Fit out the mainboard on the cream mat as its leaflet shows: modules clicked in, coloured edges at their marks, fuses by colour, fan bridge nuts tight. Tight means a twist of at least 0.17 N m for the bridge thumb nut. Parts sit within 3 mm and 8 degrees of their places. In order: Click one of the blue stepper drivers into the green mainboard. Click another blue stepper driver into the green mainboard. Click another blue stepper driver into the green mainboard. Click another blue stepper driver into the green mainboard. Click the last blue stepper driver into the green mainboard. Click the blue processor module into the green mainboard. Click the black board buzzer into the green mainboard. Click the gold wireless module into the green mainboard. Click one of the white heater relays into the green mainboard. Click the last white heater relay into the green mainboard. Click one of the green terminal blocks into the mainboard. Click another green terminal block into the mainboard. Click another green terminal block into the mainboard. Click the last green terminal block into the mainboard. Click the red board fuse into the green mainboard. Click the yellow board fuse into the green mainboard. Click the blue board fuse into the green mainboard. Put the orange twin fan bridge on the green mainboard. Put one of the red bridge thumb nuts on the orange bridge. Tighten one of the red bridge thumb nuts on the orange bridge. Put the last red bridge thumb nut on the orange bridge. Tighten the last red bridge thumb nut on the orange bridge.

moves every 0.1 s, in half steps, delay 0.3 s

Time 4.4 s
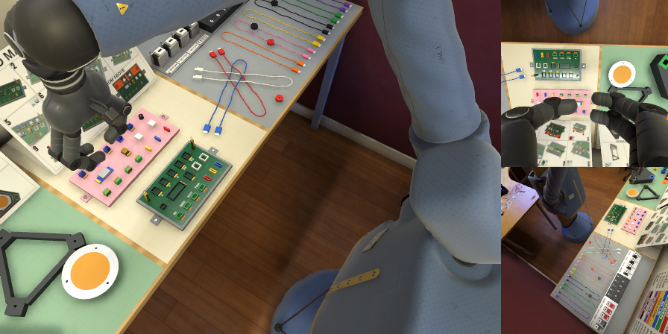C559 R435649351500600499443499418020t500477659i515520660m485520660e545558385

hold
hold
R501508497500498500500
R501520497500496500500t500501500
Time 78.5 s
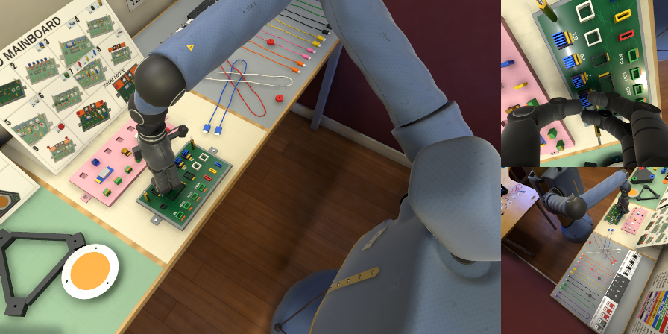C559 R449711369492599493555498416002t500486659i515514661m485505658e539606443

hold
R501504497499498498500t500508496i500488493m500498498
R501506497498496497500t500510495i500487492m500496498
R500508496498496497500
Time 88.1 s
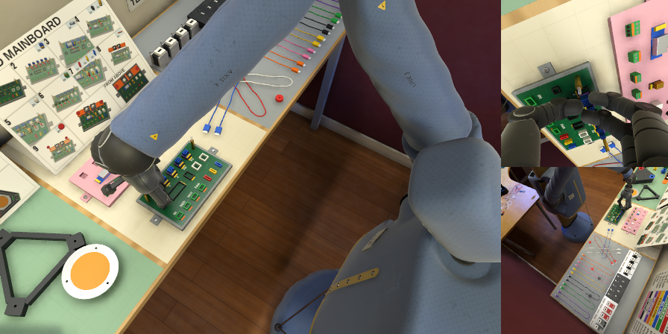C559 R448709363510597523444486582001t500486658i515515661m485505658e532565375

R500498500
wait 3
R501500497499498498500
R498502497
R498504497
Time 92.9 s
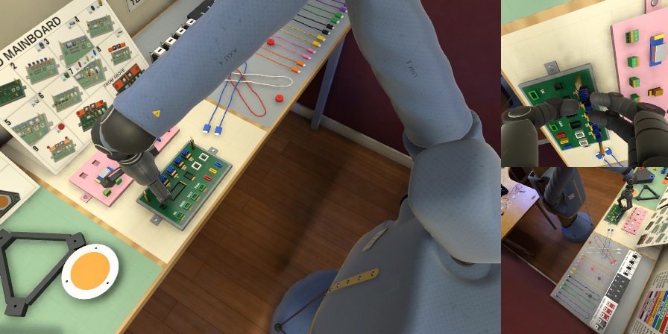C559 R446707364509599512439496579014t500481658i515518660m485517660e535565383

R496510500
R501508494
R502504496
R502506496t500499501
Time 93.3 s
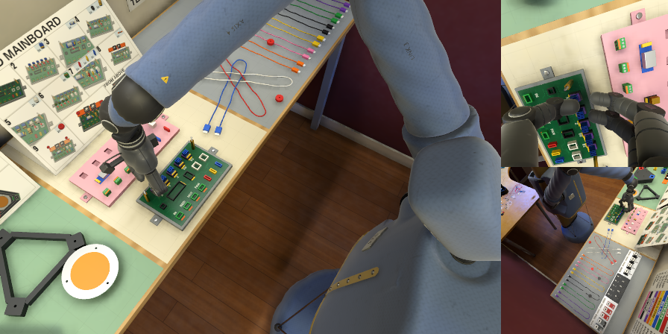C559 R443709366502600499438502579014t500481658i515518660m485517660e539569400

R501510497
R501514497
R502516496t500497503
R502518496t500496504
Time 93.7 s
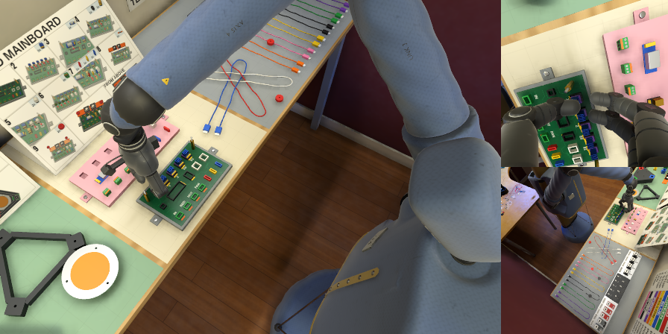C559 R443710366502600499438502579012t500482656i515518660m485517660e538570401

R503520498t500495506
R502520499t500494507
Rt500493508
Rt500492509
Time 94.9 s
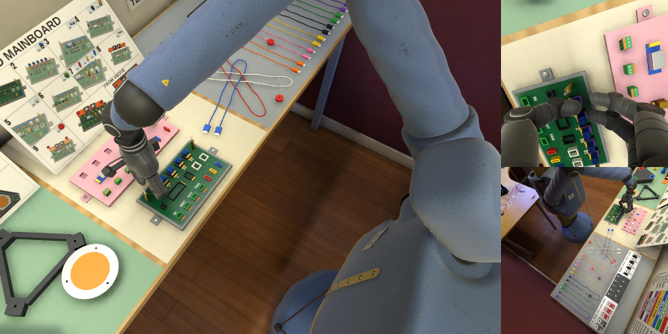C559 R443711365502600498438503579011t500483656i515518660m485517660e537571402

Rt500485512
Rt500484512
Rt500483512
R505514497t500483513e494500490
R505502497t500482513
R502478496504504502500t500482512
R498456497504510502500t500480509i500503500m500503500
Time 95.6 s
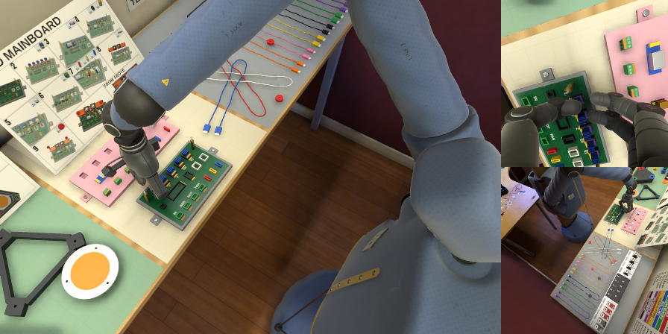C559 R443711365502600498438503579011t500483657i515518660m485517660e537571402

R479442501504532500500
R460440508504554500500t500505493i500504500m500504500
R440456514506576499500t500510491i500505500m500505500
R431472517506590499500t500498495i500505500m500505500
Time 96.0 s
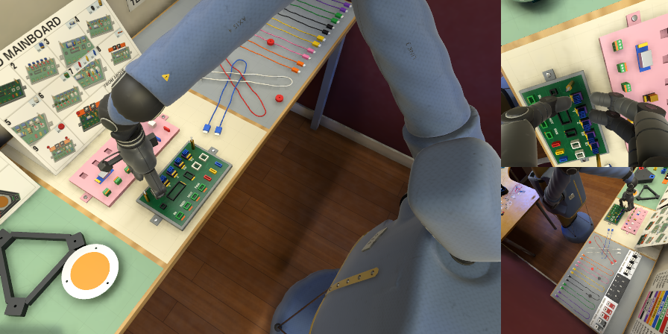C559 R443705365501600499443502582031t500465669i515519660m485518660e540568400

R426490518505594497500t500503496m500504500
R426502521503594498500i500502500
R429518518503592498500
R435530517503586498500
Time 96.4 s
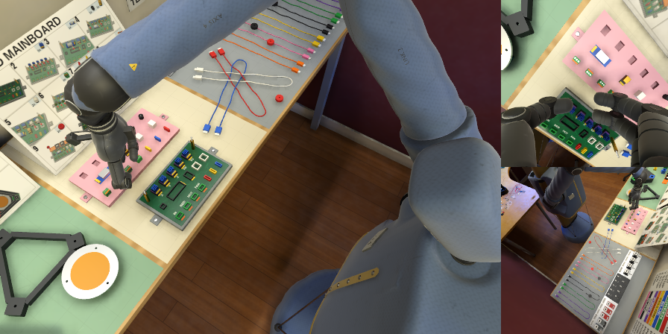C559 R430696369503600501498499600033t500468661i515524660m485524660e534571397

R450544510502566499500
R465550508502546499500
R483542503502524499500
R494528499501508502500
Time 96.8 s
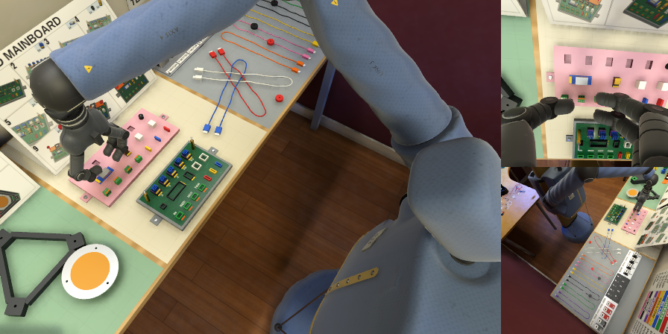C559 R416701374507600499558497581030t500473659i515525660m485525660e521584397

R501512497
R502502499
R501498497500500500500
hold
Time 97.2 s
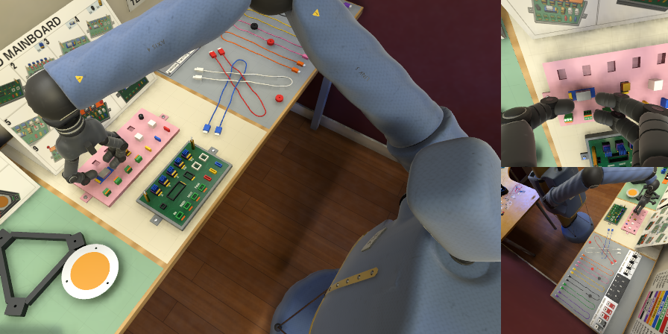C559 R412710375507600498571496571030t500473659i515525660m485525660e514593400

hold
R501504497499498498500
R500512496
R499516494
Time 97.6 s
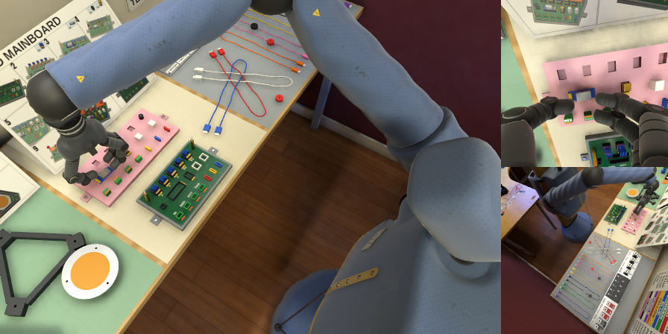C559 R412710374507600498571497571030t500473659i515525660m485525660e514593400

R500516496
R502512496
R502510499
R502506499
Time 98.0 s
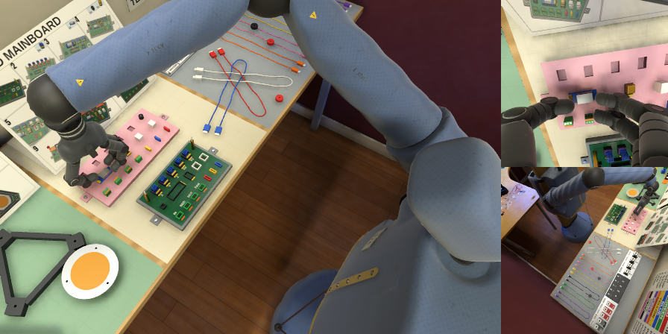C559 R412713374508600498570496571030t500473659i515525660m485525660e513594400

Rt500505500i500496500m500496500
Ri500495500m500495500
Rt500505500i500495500
Rt500503500i500495500m500495500
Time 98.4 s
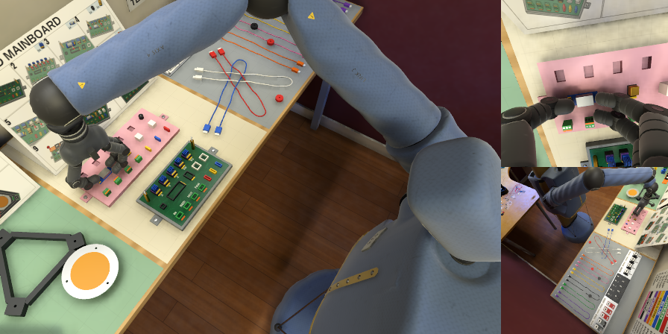C559 R412715374507600498570497571030t500473659i515525660m485525660e513596401

Rt500499500i500499500m500495500
Rt500498500
Ri500500499m500495500
Rm500495500
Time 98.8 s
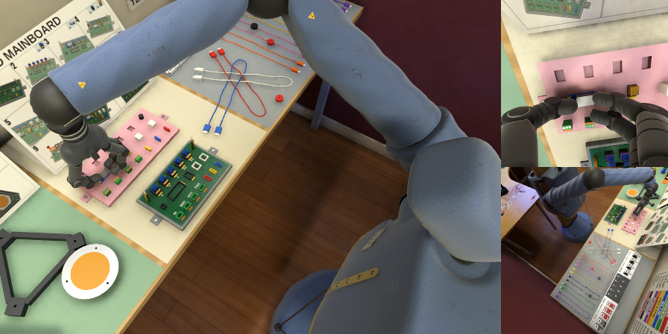C559 R412715374507600498570497571020t500478659i515521661m485519660e513596401

Rm500495500
Rt500499500m500495500
Rm500495500
Rm500495500
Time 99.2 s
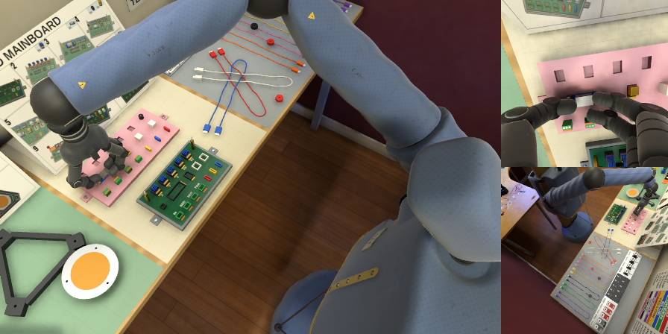C559 R412715374507600498570497571018t500477659i515521660m485513660e513596401

Rt500504499i500498499m500499499
Rt500507498i500496499m500499498
Rt500509497i500494498m500497498
hold
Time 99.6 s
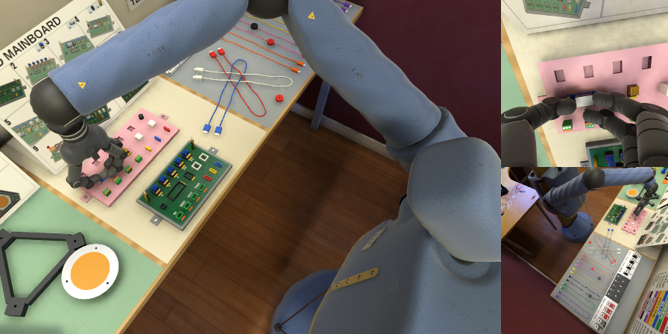C559 R412715374507600498570497571016t500476658i515521660m485508660e513596401

Ri500492497
hold
hold
R501502497
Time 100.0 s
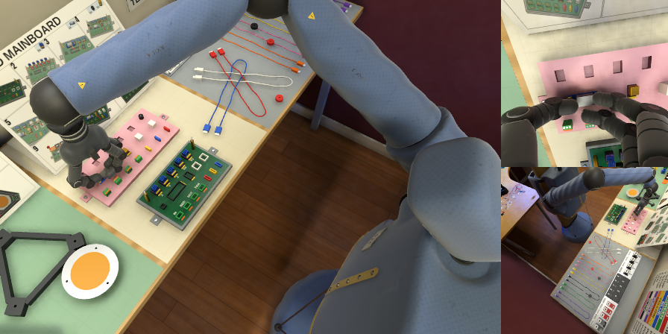C559 R412715374507600498570496571012t500479659i515521660m485505658e513596401

hold
R501492497
R502478499499502498500
R508460497499514498500
R518452496502532499500t500508497i500490496m500499500
R530456491502556499500
R540464489500578500500
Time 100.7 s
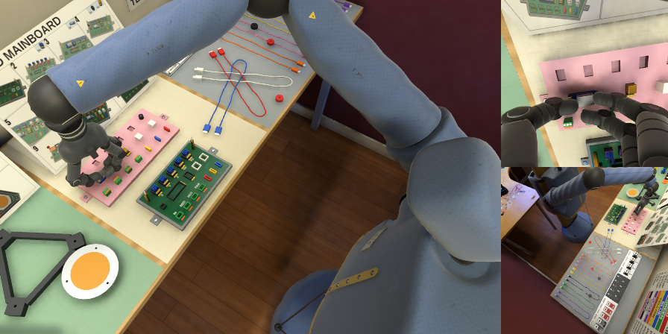C559 R412712374508600497571496570011t500479659i515522661m485505658e513595400

R546474490500588500500
R549478491499590498500e530518566
R546484488499590498500
R544486487499588498500
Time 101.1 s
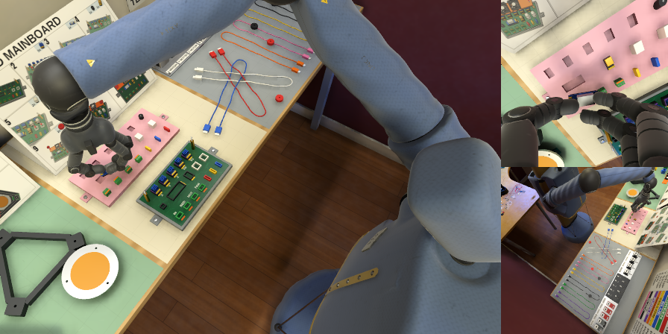C559 R419704372506600494595496532011t500480659i515522661m485504658e518594408

R545492489501588497500
R545494489501588497500
R545494489500586500500e524524549
R545496489500586500500e524522546
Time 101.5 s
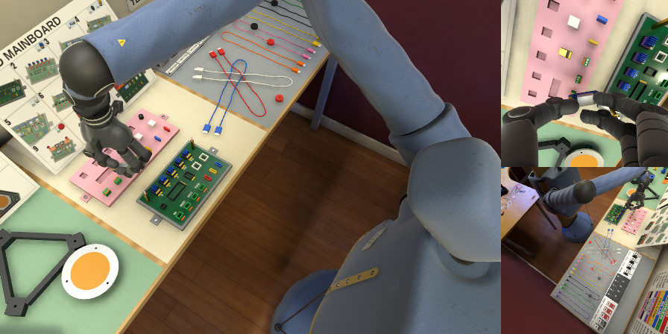C559 R429701370502600491594495467010t500480659i515522661m485504658e526598423

R545498489499588498500e521524541
R544500487497588499500e518526536
R545502489499586498500e516524533
R542502488499582498500e511520526
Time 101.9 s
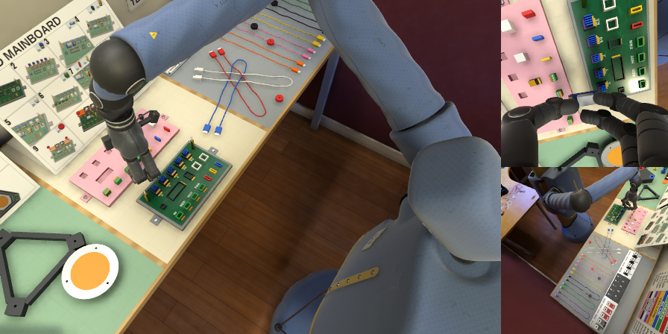C559 R438700368497600492556495417010t500480659i515522661m485504658e532602434

R539504487500580500500e517496513
R540508489500580500500e519482504
R542512488499582498500e514494508
R540516489497578499500e509500506
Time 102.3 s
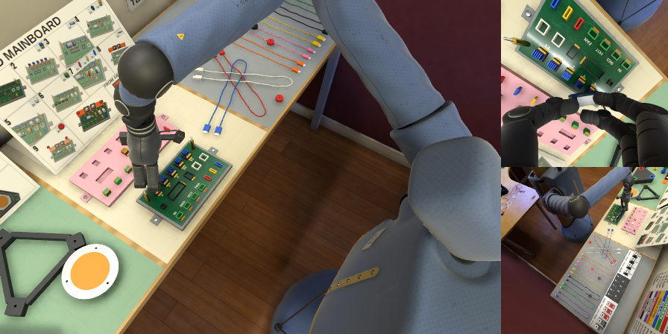C559 R447701366493600494497494400010t500480659i515522661m485504658e535606440

R532524492497566499500e511482495
R524524492500548500500e513466487
R515524493500526500500e508474486
R507518496e503490493
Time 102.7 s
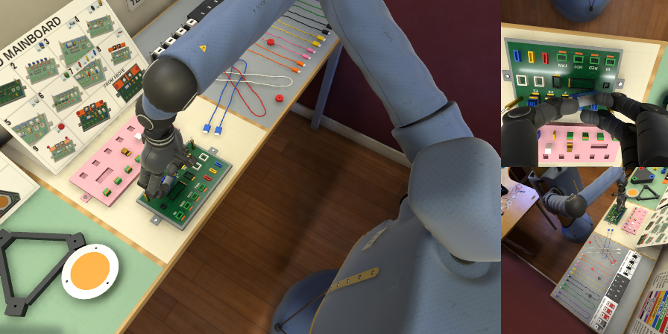C559 R455705364491600499443494418010t500480659i515522661m485504658e539604441

hold
R500500500
R501498497500500500500
hold
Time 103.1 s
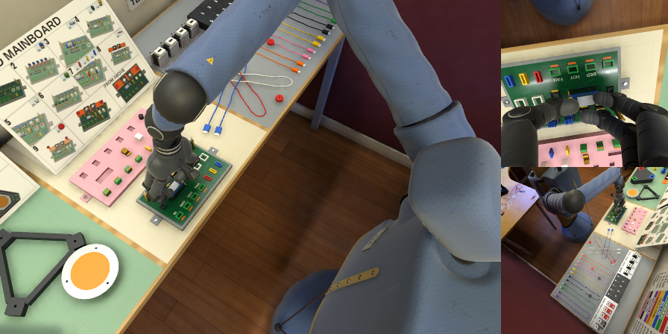C559 R458710364491600500430494429010t500480659i515522661m485504658e540598438

Rt500506497i500488495
hold
hold
R499500498499502498500
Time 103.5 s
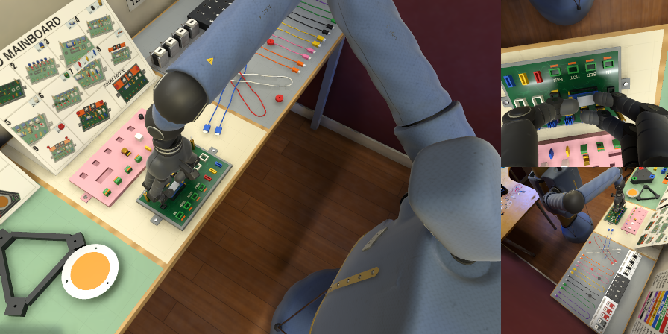C559 R458710364492600500430494429010t500480659i515522661m485504658e540598438

R501504497501504497500
R501504497501502497500
R501504497
hold
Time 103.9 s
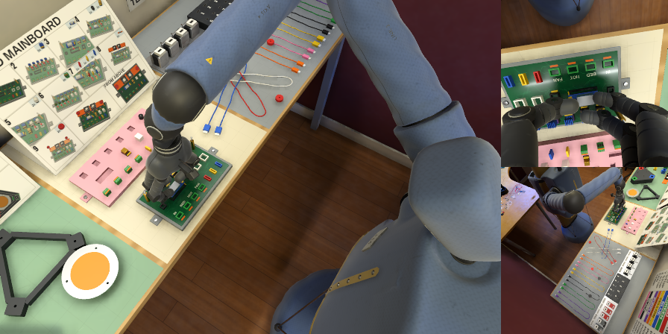C559 R458710364492600500429494429011t500480660i515522661m485504658e540598439

R501504497
hold
R499504498
hold
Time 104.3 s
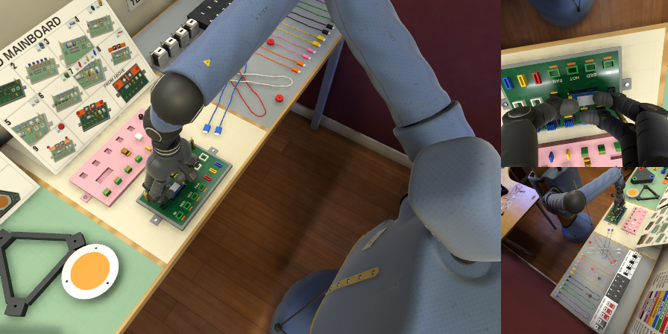C559 R458711364493600500429495430011t500480660i515522661m485504658e539599438

hold
R499500498
R501496497
R501496497500498500500
R501496497500494500500
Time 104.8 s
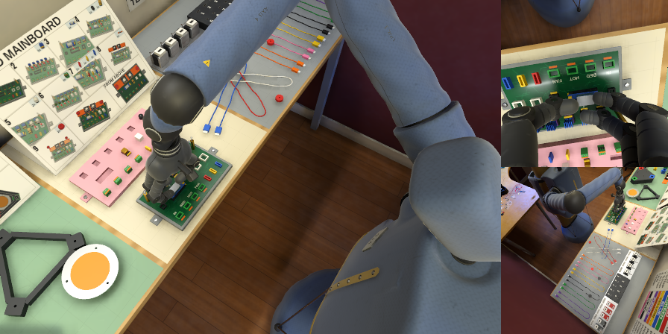C559 R458711364493600500429495430011t500479660i515522661m485504658e539599438

hold
R501498497
R499500498
R499502498
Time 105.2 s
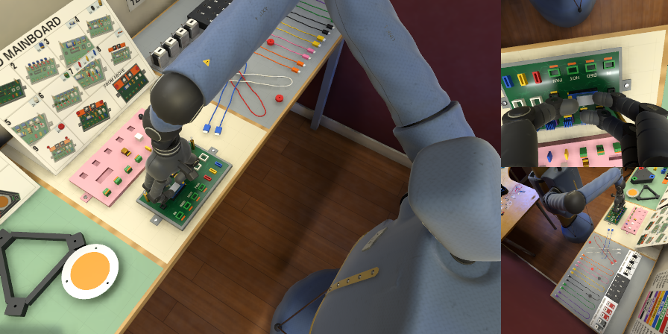C559 R458711364493600500431495428011t500479660i515521661m485504658e539599438

hold
R501502497
hold
hold
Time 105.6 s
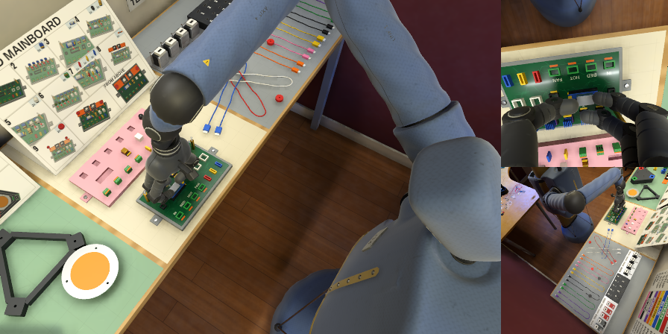C559 R458711364493600500431495428011t500479660i515521661m485504658e539599438

R501504497504500502500t500508496i500488494m500498499
R501506497507500503500t500511494i500486493m500497498
R499508498m500497498
R499512498
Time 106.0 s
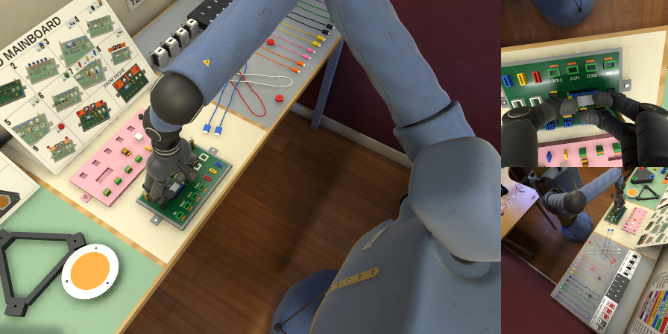C559 R458711364493600500431495428011t500479660i515522661m485504658e539599438

R499514498
R497516499i500485492
R497520499
R497522499
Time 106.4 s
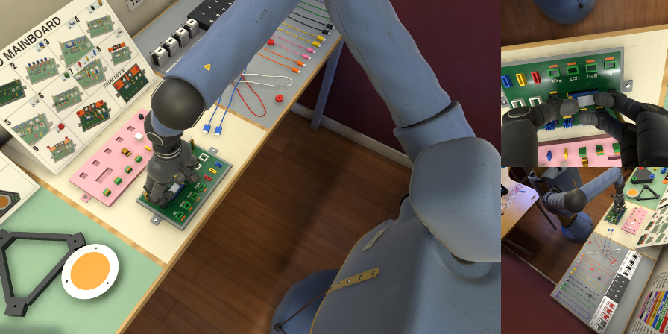C559 R458712363492600502431496428009t500480659i515523661m485501656e538599437

R497520499t500512494i500487496
R497522499
hold
hold
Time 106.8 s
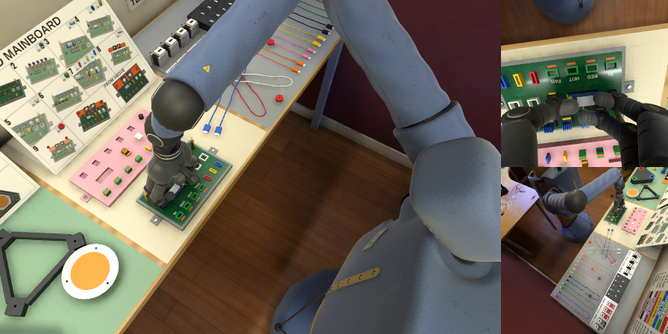C559 R458713363492600502431496428009t500480658i515523659m485501656e538600437

R498510497e499500498
R500500496t500508497i500489497
R501500497t500503499i500496499
R501500497t500499499i500501499m500501500
Rt500498499i500503499m500502500
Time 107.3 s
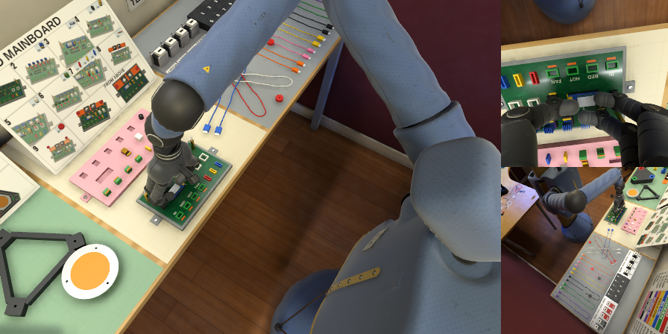C559 R458713364492600502431496428009t500480657i515523660m485501656e538599437

Rt500497499i500504500m500504500
Rt500495500i500505500m500505500
Rt500491503i500507501m500518503
Rt500491503i500503501m500520504
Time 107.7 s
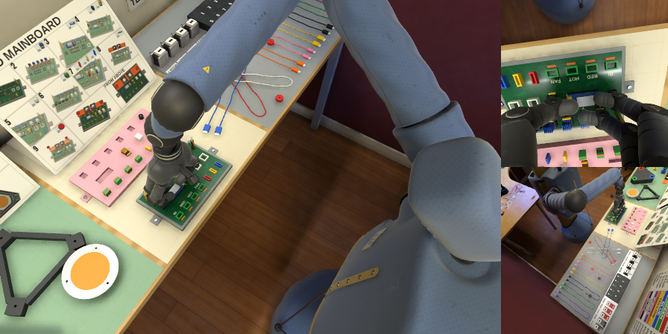C559 R458713363492600502431496428011t500479657i515523659m485502656e538599437

Rt500492503i500499500m500516503
Ri500496500
R500500500t500495502m500504501
R500490500e505490497
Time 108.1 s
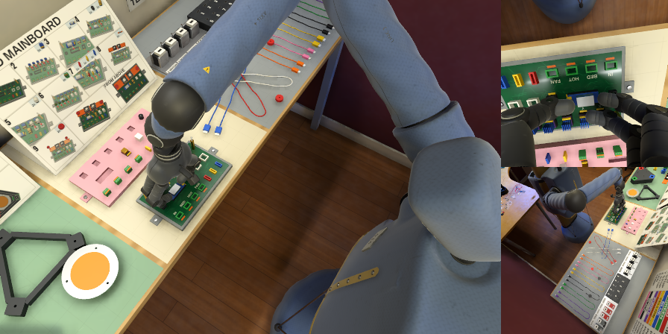C559 R458713363492600502431496428028t500473658i515530660m485517658e538599437

R500476500t500497502i500499500e515474490
R493452511500496500500t500502500e525468494
R485434528500492500500t500499499i500497500m500498500e532470501
R470434554499486498500t500508499e531478509
